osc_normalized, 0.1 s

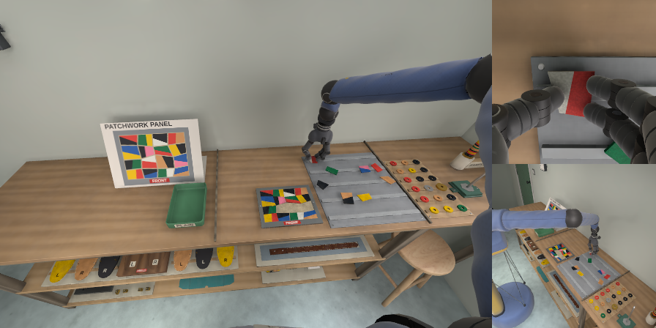R 865 -425 32, 0 1 -100, -6 -100 -1, 21, tips 0 -22 177, 15 22 178, -15 21 178. Base. Head -5 45. Camera 139 -13 735, 70 -5 -71, -8 -100 0

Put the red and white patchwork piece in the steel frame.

[-0.005, 0.006, 0.037, 0.000, 0.000, 0.000, 0.93, 0.000, 0.000, 0.000, 0.000, 0.000, 0.000, 0.000, 0.000, 0.000, 0.000, 0.000, 0.000, 0.000, 0.000]
